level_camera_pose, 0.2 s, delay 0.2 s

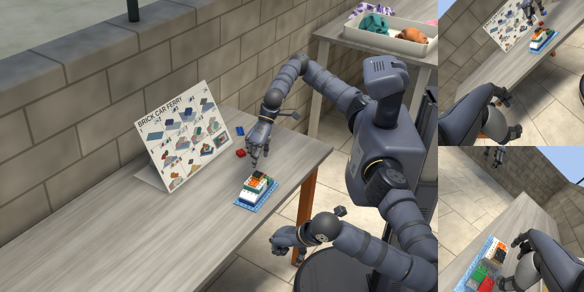R 150 1031 1394, -2 100 -2, -53 -3 -85, 44, tips 17 7 124, 15 88 125, 6 43 72, -10 41 64, -21 38 57. L 195 1014 915, 0 100 -1, 71 0 -71, 44, tips 15 -17 124, 23 -76 125, 7 -76 125, -10 -40 66, -21 -39 60. Base. Camera 1177, 0 57 82, 100 0 0
R537758599498600498447497415044t500500500i500500500m500500500r500500500l500500500 L549753479500600499571500429044t500500500i500500500m500500500r500500500l500500500 B500500500

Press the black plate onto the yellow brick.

R546745618499600498447497415052t498494500i501504500m500500501r500500502l500500502 Lr500500499
